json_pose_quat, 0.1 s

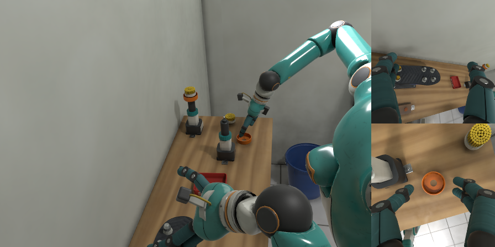R 437 -383 869, 38 -5 -92, -14 -99 -1, 73, tips 0 -46 146, 12 44 147, -12 45 147. L 416 348 1189, 83 -27 -48, -3 -90 43, 126, tips 0 75 145, 12 -74 147, -12 -74 147. Base. Camera 198 722 1650, 34 -76 -55, -93 -34 -11
{"right": {"position": [0.437, -0.383, 0.869], "rotation": [0.011, 0.978, -0.070, 0.195], "gripper": 0.073, "thumb": [0.000, -0.046, 0.146], "index": [0.012, 0.044, 0.147], "middle": [-0.012, 0.045, 0.147]}, "left": {"position": [0.416, 0.348, 1.189], "rotation": [0.204, 0.857, 0.091, 0.465], "gripper": 0.126, "thumb": [0.000, 0.075, 0.145], "index": [0.012, -0.074, 0.147], "middle": [-0.012, -0.074, 0.147]}, "base": [0.000, 0.000, 0.000]}

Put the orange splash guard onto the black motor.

{"right": {"position": [0.439, -0.382, 0.859], "rotation": [0.015, 0.978, -0.068, 0.195], "gripper": 0.067, "thumb": [0.000, -0.042, 0.146], "index": [0.012, 0.041, 0.147], "middle": [-0.012, 0.043, 0.147]}}
